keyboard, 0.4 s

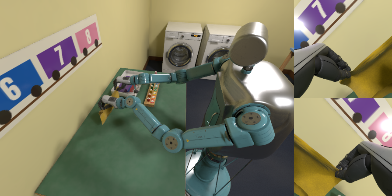R -211 623 810, -55 82 14, -80 -57 20, 0, tips 15 35 125, 21 49 125, 4 51 125. L -258 621 622, -55 82 14, 80 57 -20, 0, tips 15 -39 125, 23 -50 125, 5 -49 126. Base. Camera 818, 0 66 75, 100 -1 0

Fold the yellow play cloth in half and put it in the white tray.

B 27 -124 0.1
